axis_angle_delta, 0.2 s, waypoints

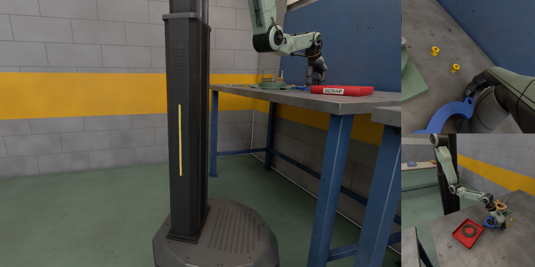R 441 492 880, -1 -2 -100, 59 80 -2, 54, tips 19 19 148, 31 92 150, 9 93 150, -13 49 80. Base. Camera 151 -890 942, -24 94 -26, 97 25 1

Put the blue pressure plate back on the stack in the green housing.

position: 0.0 0.0 -0.1; rotation: -0.93 0.35 0.08 0.2; gripper: 4.5; thumb: 0.0 0.5 0.0; index: 0.0 -0.5 0.0; middle: 0.0 -0.5 0.0; ring: 0.0 0.0 0.0
base: 0.0 0.0 0.0
